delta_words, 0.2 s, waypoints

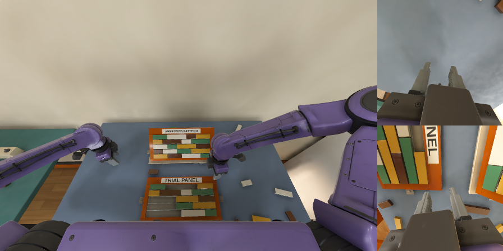R 123 598 194, 0 99 -12, -17 12 98, 40. L -365 593 258, 1 100 0, 37 -1 -93, 40. Base. Head 0 52. Camera 665, 0 78 62, 100 0 0

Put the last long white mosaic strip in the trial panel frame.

R right 50 up 6 away 57 tipaway 1 ccw 11 tipleft 1 L right 0 tipaway 0 B500500500
